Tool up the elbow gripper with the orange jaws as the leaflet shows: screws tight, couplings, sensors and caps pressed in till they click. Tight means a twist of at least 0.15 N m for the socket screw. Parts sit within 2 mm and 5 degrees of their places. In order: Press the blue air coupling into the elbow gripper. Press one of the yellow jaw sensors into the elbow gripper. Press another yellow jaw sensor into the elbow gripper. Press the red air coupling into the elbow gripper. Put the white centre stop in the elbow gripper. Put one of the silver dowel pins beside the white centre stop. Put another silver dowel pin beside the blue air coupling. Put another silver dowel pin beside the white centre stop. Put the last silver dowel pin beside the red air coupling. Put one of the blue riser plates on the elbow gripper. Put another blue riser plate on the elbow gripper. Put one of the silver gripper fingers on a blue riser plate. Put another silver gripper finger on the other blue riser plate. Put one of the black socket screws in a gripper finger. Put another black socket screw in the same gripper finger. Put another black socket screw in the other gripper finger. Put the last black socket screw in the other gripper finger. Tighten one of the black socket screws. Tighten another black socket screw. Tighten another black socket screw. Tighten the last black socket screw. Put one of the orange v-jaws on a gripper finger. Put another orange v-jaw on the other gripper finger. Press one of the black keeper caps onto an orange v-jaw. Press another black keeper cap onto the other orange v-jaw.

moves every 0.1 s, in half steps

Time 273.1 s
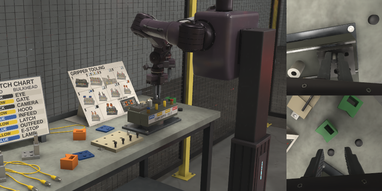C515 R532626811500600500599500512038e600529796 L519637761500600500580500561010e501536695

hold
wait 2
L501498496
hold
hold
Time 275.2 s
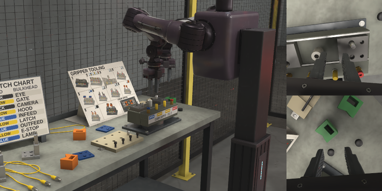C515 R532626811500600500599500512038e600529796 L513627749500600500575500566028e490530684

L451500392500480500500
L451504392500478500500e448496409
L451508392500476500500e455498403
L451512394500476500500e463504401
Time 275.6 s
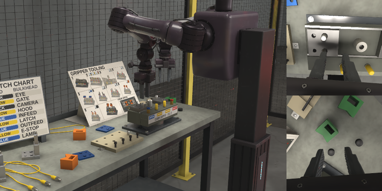C515 R532626811500600500599500512038e600529796 L502628725500600501563499577028e477529662

L451516394498476500500e471508402
L452522396498476500500e480510404
L454530397500478498500
L458542405500480498500
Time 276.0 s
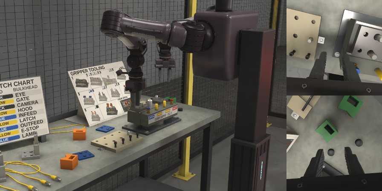C515 R532626811500600500599500512038e600529796 L491633703501600500548499587028e472531638

L463552420500484500500
L474556442498488502500
L484556464498492500500
L494546483500496500500
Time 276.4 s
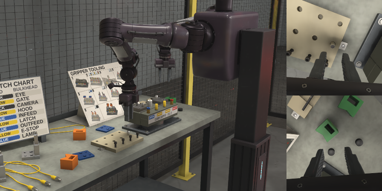C515 R532625811500600500599500512038e600529796 L485645689501600500540500592028e472538627

L498530492
L499514496
hold
hold
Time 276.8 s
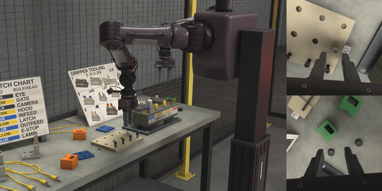C515 R532626811500600500599500512038e600529796 L484650689501600500539500592028e472540627

hold
L502498500
hold
L504498501
hold
L502500500
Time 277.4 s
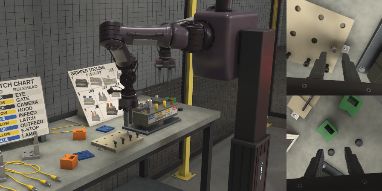C515 R532626811500600500599500512038e600529796 L484650689501600500539500592028e472540628

hold
hold
L502514498
L504530497
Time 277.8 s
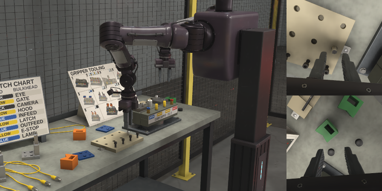C515 R532625811500600500599500512038e600529796 L484651689501600500539500592028e472540628

L504538499
L502538500500500502500
L502532500
L500522498e501522506
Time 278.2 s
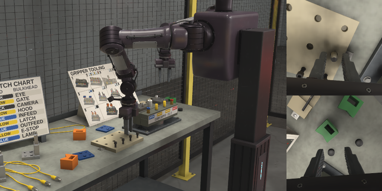C515 R532626811500600500599500512038e600529796 L485660689500600500539500592028e471545631

L502512498e502520502
hold
hold
L502498500500500500471
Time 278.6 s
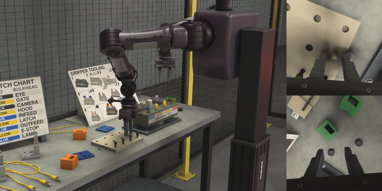C515 R532626811500600500599500512038e600529796 L484661689500600500539500592028e472547630

hold
hold
L502498498
hold
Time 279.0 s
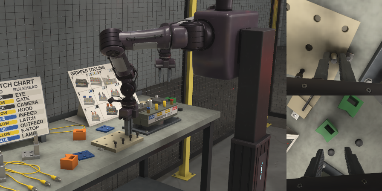C515 R532626811500600500599500512038e600529796 L485661689500600500539500592011e472547630

hold
hold
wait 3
L502480500
L502458500
